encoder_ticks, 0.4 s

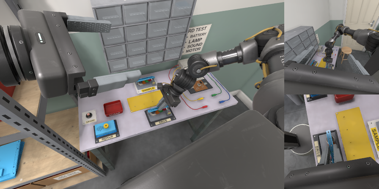R joints 86 63 -120 116 -36 -2 -125, 425 -301 54, 11 45 -89, 98 -18 4, 13. L joints 103 20 -57 140 -53 -16 -59, 321 -92 525, 11 -95 -30, -96 -3 -27, 110. Torso joints 726. Camera 117 -35 661, 55 -29 -78, -46 -89 0
3022,2763,687,3365,1644,2022,625,13,3218,2270,1403,3641,1451,1869,1373,110,726

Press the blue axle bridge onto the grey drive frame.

3006,2754,686,3349,1657,2022,615,0,3215,2270,1402,3636,1451,1871,1367,110,726
